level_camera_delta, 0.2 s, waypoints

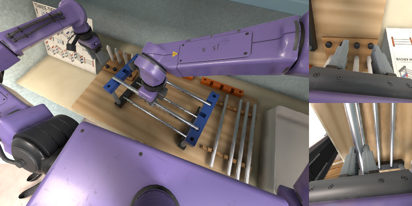R -8 426 217, -4 100 2, 55 0 83, 15. L -291 461 481, 0 100 0, -84 0 55, 49. Base. Head 20 64. Camera 634, 0 90 44, 100 0 0

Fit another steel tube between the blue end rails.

R501507501500501500485 L501500500500501500500 B500500500
